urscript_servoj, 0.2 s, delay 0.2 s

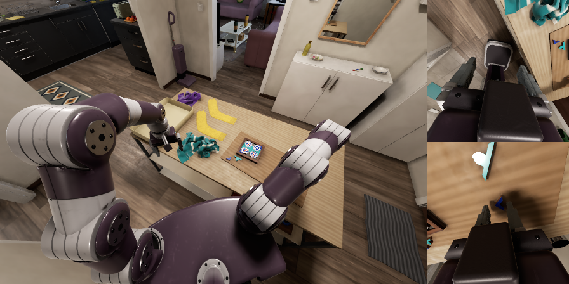R joints 67 55 25 81 2 19 -8, 226 -569 50, 1 1 -100, -87 -50 -1, 38. L joints -20 16 10 106 0 48 20, 408 62 334, 0 0 -100, 0 -100 0, 94. Torso joints 770. Base. Camera 11 -25 877, 57 -17 -81, -29 -96 0
servoj([1.1635, 0.9591, 0.4298, 1.4210, 0.0305, 0.3331, -0.1398]) # right
rq_move(151) # right
servoj([-0.3433, 0.2816, 0.1788, 1.8435, 0.0017, 0.8387, 0.3420]) # left
rq_move(0) # left
set_torso([0.770])
set_base([0.000, 0.000, 0.0000])

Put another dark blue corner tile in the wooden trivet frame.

servoj([1.1665, 0.9669, 0.4299, 1.4156, 0.0120, 0.3296, -0.1254]) # right
servoj([-0.3439, 0.2814, 0.1789, 1.8437, 0.0007, 0.8385, 0.3433]) # left
set_base([0.000, 0.000, -0.0004])
